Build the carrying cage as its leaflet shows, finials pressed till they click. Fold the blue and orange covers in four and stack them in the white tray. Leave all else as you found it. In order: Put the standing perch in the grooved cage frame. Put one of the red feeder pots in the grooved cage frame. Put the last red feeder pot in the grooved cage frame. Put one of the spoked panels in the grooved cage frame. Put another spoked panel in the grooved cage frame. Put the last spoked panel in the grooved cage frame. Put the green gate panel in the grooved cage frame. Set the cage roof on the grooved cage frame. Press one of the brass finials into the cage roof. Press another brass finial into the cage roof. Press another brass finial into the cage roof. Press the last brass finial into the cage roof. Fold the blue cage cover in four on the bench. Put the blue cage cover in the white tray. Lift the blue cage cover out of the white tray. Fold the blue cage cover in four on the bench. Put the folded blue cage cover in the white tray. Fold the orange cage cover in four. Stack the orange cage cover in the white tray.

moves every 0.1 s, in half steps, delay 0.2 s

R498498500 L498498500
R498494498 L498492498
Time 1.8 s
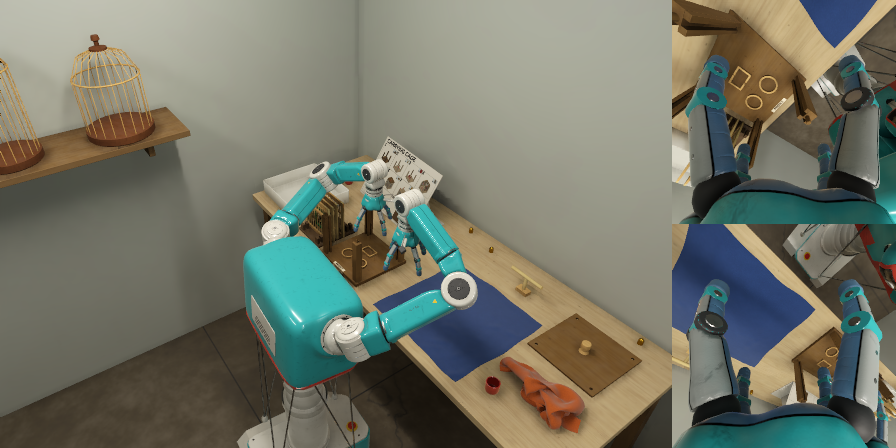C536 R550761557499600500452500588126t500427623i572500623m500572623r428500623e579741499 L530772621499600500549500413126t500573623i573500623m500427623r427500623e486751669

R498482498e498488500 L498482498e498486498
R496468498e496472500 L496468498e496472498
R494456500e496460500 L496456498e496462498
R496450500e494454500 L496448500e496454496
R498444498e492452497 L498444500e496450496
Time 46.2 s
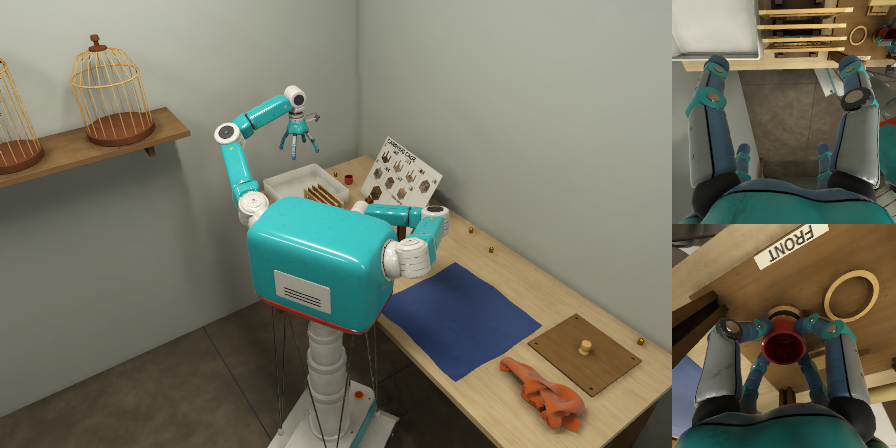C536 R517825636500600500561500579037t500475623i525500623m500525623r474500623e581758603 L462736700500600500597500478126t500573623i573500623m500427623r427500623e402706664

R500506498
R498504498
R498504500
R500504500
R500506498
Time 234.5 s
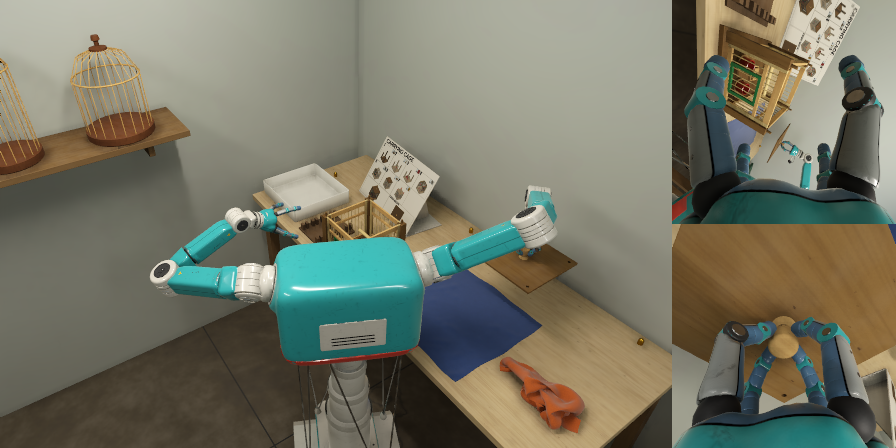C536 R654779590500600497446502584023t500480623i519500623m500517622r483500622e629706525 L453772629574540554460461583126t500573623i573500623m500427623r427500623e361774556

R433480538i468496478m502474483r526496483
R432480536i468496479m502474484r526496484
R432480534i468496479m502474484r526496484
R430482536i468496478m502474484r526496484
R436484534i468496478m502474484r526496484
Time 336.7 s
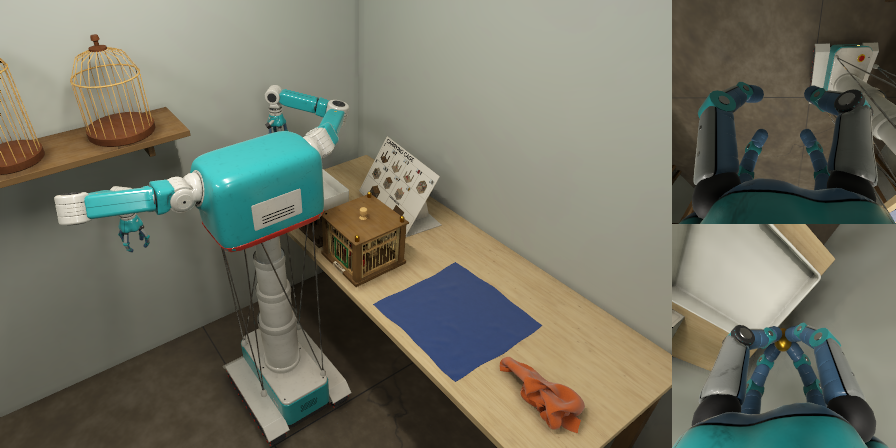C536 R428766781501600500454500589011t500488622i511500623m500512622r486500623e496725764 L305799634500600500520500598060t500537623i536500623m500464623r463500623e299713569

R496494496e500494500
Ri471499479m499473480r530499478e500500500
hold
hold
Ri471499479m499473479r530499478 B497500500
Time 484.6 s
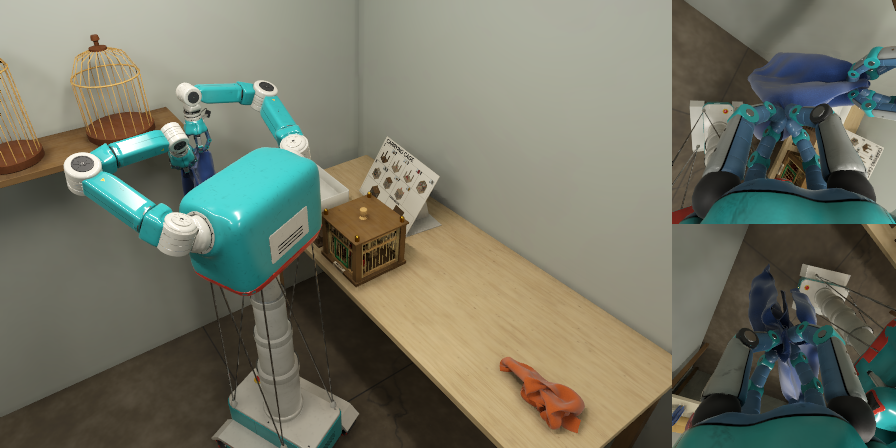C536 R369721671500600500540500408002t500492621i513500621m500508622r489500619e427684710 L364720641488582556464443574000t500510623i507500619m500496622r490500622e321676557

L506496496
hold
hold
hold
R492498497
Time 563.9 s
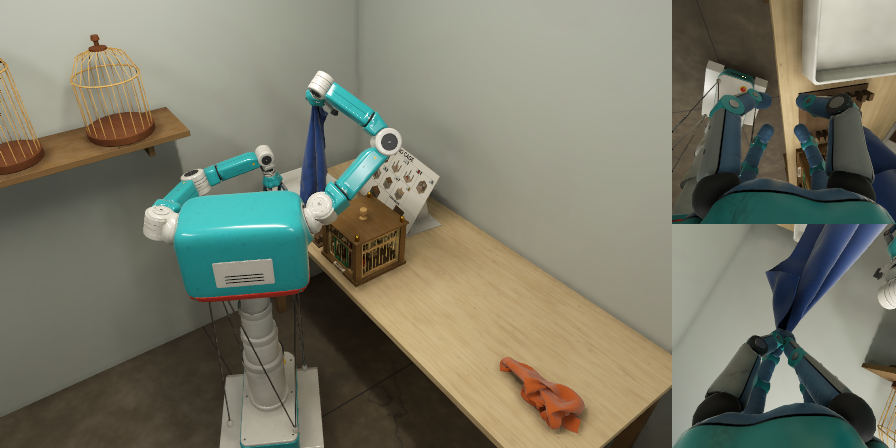C536 R479685700487559579401486495001t500494626i503500626m500508624r494500624e540699642 L434795708514598511527486595038t500526623i526500623m500474623r474500623e360754673

R500448498e493462512 L500448498e498446498
R500456496e497464508 L500456498e498454498
R500458498e499464508 L500458498e498454498
R500452498e497460508 L500454498e498450498
R500452498e497460508 L500452498e498450498
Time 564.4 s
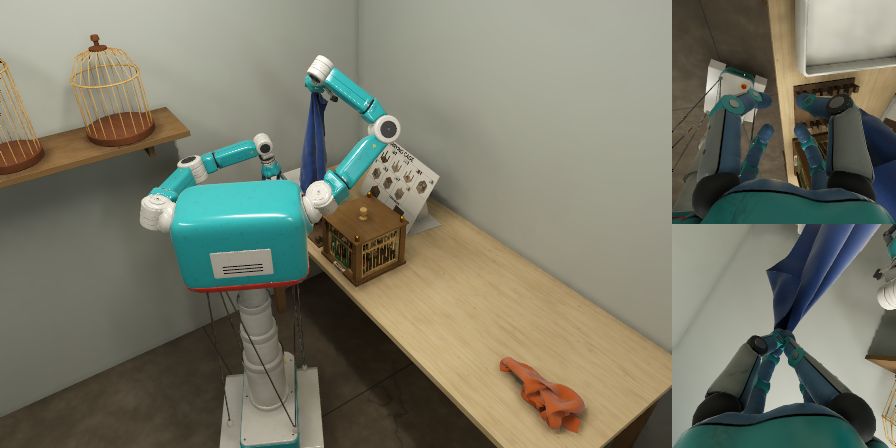C536 R479673700487559579401486495001t500494626i503500626m500508624r493500624e538689645 L434783708514598511527486595038t500526623i526500623m500474623r474500623e360739672

R500452498e498460506 L500452498e498450498
R500456498e498462506 L500456498e498452500
R500456498e497462508 L500456498e500454500
R498454498e497462508 L500454498e500452500
R498454498e498460506 L500452498e500452500
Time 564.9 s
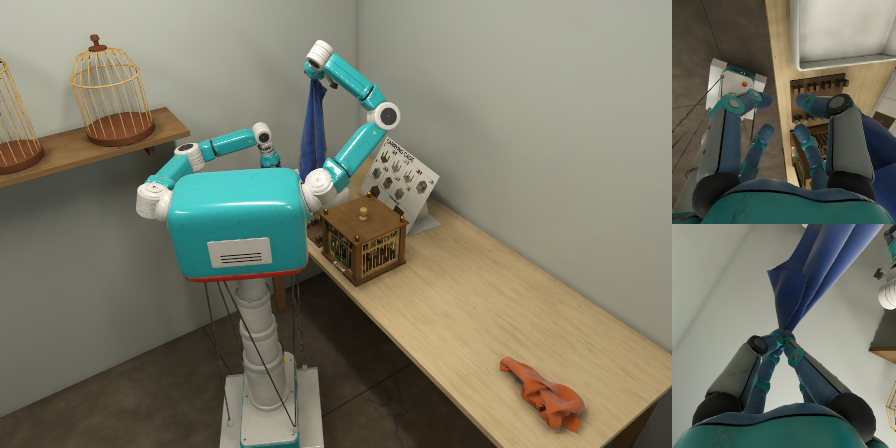C536 R479661700487559579401486495001t500494625i503500626m500508624r493500624e538678647 L434771708514598511527486595038t500526623i526500623m500474623r474500623e360726672

R500456498e500462506 L500456498e498454500
R500454496e497462508 L500456498e498454500
R500456498e497462508 L500456500e498454500
R500454498e497460508 L500454500e500452500
R500452498e497460508 L500452498e498450500
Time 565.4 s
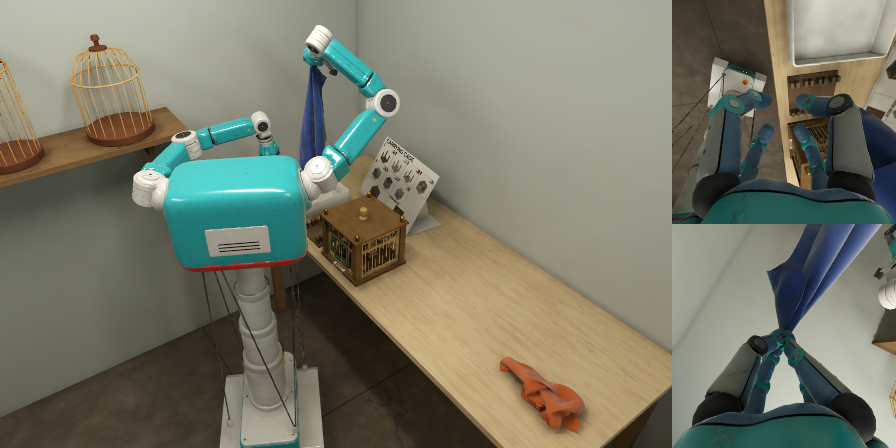C536 R479648700487559579401486495001t500494625i503500626m500508624r493500624e537668649 L434758708514598511527486595038t500526623i526500623m500474623r474500623e360713672

R500452496e496460508 L500452496e498450500
R500456496e497464508 L500456498e498454500
R500458498e497464508 L500458498e498454500
R500462498e499466508 L500462498e498456500
R500472498e501474508 L500470498e498462500
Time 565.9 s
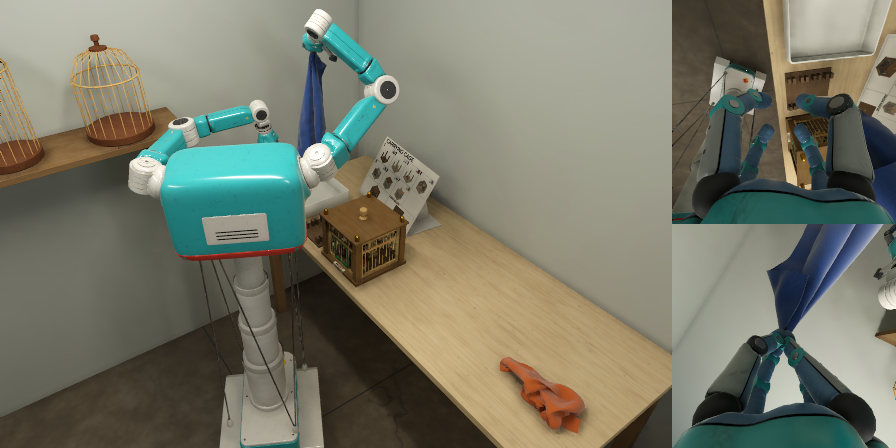C536 R479638700487559579401486495001t500494625i503500626m500508624r494500624e536658651 L434748708514598511527486595038t500526623i526500623m500474623r474500623e360700672

R500480498e499486510 L500480498e498474500
R500490498e496496508 Le500488500
Re496500504
hold
hold
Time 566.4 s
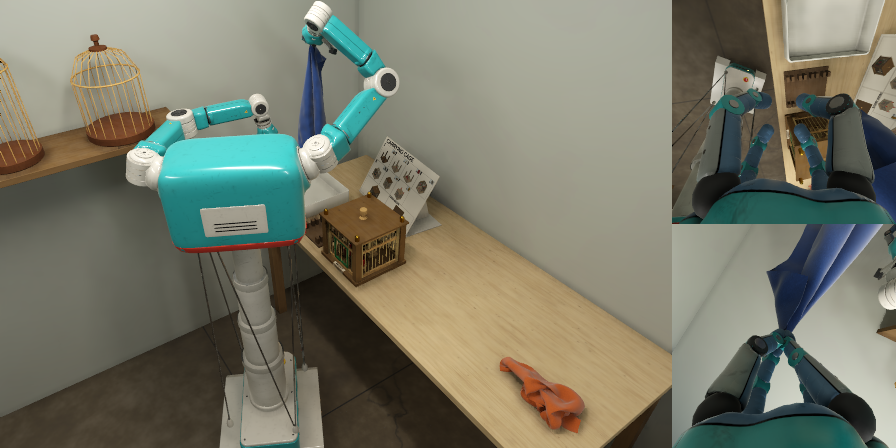C536 R479634700487559579401486495001t500494625i503500626m500508624r494500624e536654653 L434744708514598511527486595038t500526623i526500623m500474623r474500623e360694672

hold
hold
R525504490501504488500e518494475
R551510483502508476500e533490450
R564512478502510470500e538490440
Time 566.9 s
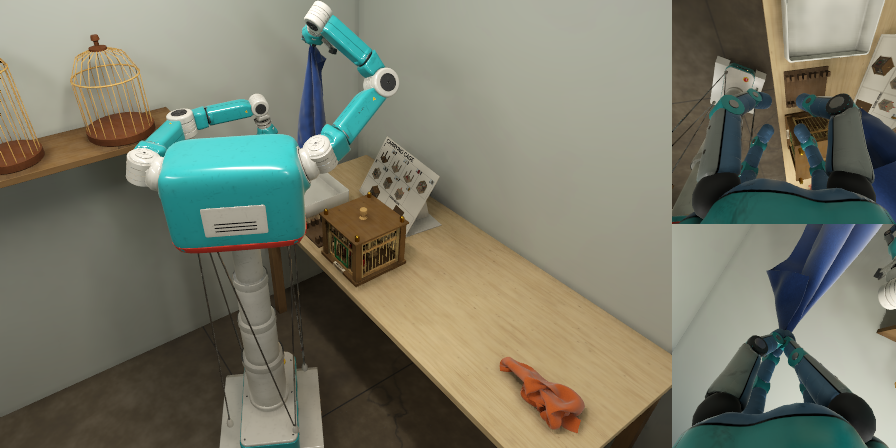C536 R481635700490560580401489496001t500494625i503500626m500508624r493500624e537654651 L434744708514598511527486595038t500526623i526500623m500474623r474500623e360694672

R564512478502510470500e534492442
R561512480502510472500e532496444
R561512482502510476500e529504452
R561510482501514486500e527512460
R563510480500518496500
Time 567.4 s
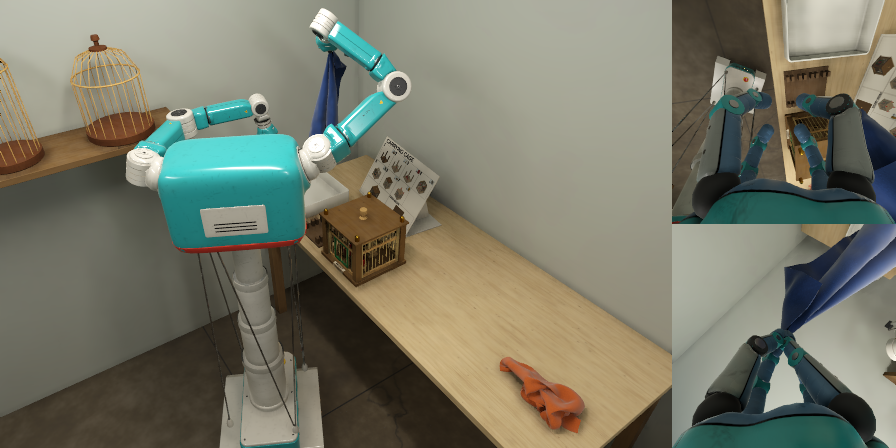C536 R498639695512558581401515505001t500494626i503500626m500508624r493500624e546653637 L434744708514598511527486595038t500526623i526500623m500474623r474500623e360694672

R563510480500518500500
R561508482500518502500
R561508482502518502500
R563508480502520502500
R563508480500520502500
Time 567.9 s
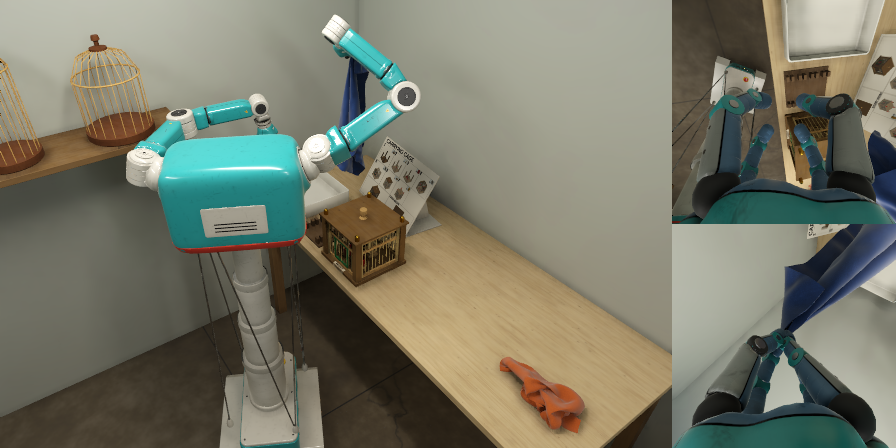C536 R515642691526557578403515521001t500494626i503500626m500508624r494500624e553658627 L434744708514598511527486595038t500526623i526500623m500474623r474500623e360694672

R557506482500518502500
R535502488
R512500493
hold
hold
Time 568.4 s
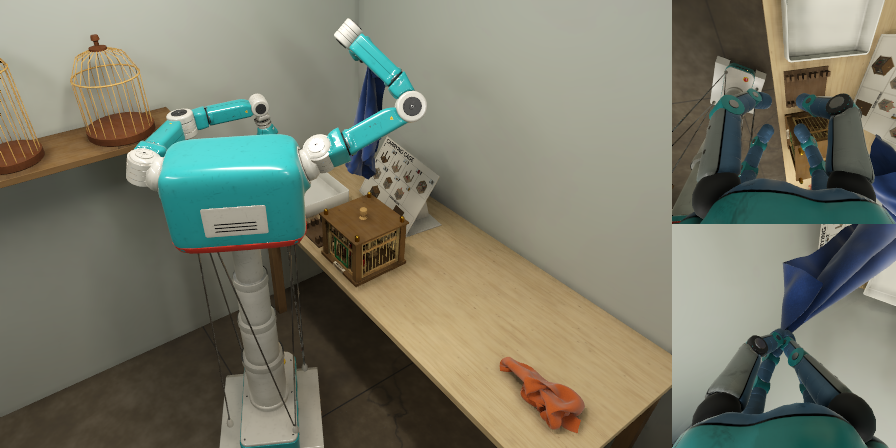C536 R527644688534557575406514532001t500494625i503500626m500508624r494500624e556661620 L434744708514598511527486595038t500526623i526500623m500474623r474500623e360694672

hold
R500496498
hold
B497500505
B491500515
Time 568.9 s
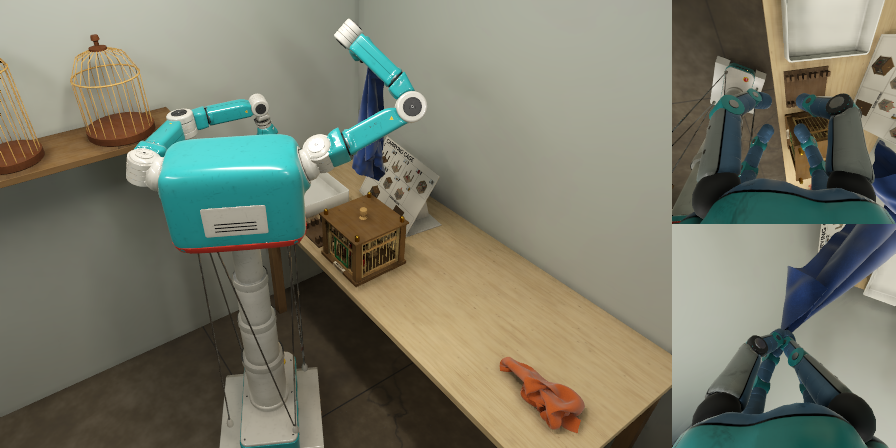C536 R527644688534557575406514532001t500494625i503500626m500508624r494500624e556661621 L434744708514598511527486595038t500526623i526500623m500474623r474500623e360694672

B484500529
R499496490 L499494492 B476500542
R499496492 B470500554
L498496496 B464501567
R500498502 B460501578
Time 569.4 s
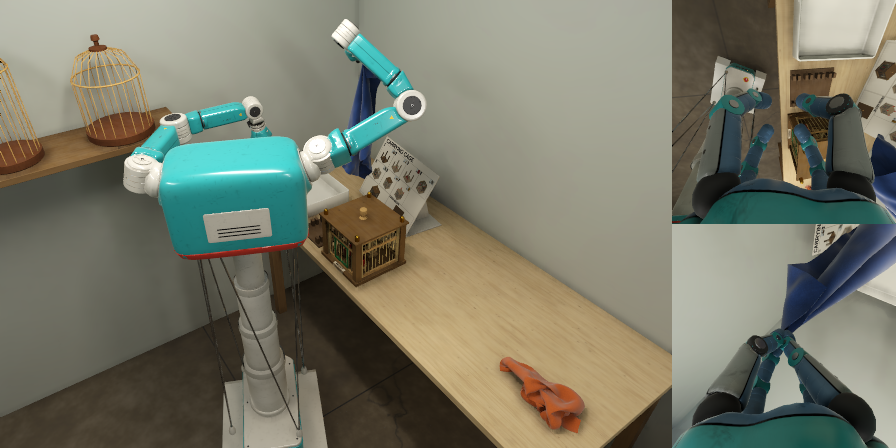C536 R520644687527557577404514523001t500494626i503500626m500508624r494500624e555661623 L426744699513598512518486597038t500526623i526500623m500474623r474500623e355694657

L498498500 B456501590
R498496500 B454502598
B453502603
L500498498 B454504604
B456505602
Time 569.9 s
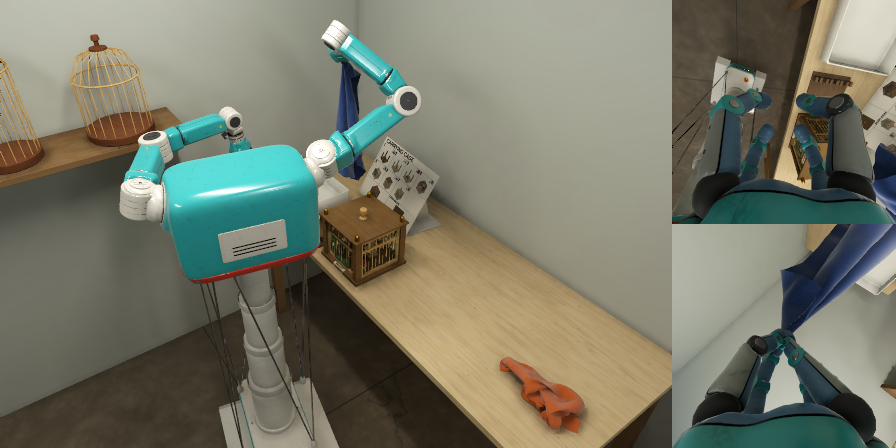C536 R501643687509557582401514501000t500494626i503500626m500508624r493500624e550661633 L407744676510598515495486599038t500526623i526500623m500474623r474500623e348694619

B458506598
B462507591
B468509581
B475510569
R500500502 B482511559
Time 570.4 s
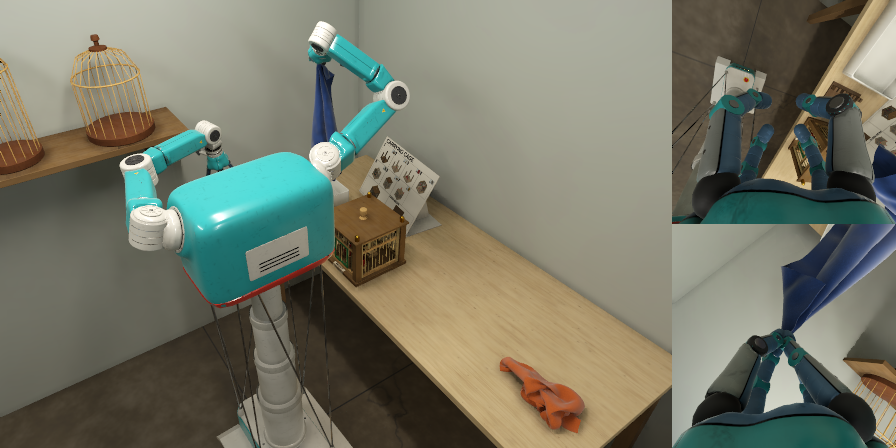C536 R482643684490557581403514478000t500494625i503500626m500508624r493500624e542661642 L393744651506598517473486595038t500526623i526500623m500474623r474500623e348694583

R500500502 L500498502 B490512545
L500498502 B493513530
R500498502 B486513515
L506498500 B473513512
R521492483 L517492491 B461511521
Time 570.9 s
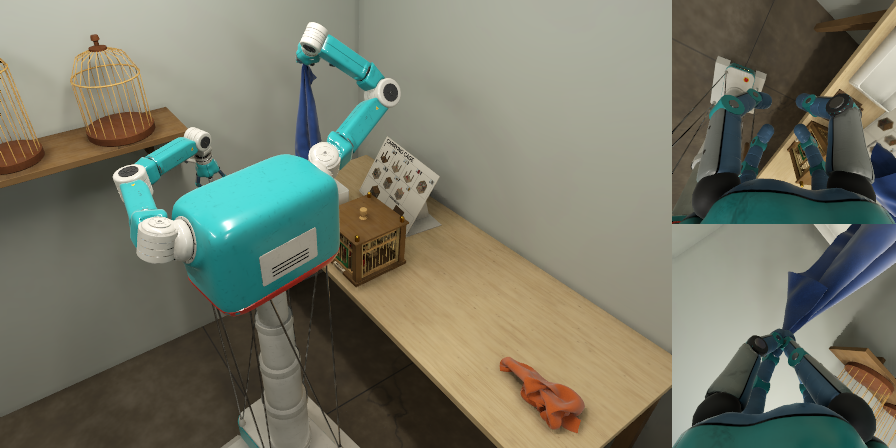C536 R475644683485558580405515471000t500494625i503500626m500508624r493500624e540661643 L388745644506598516466487593038t500526623i526500623m500474623r474500623e350694571

R515492479 L511490485 B452509525
B445508525
B441507525
B440506525
B442505525
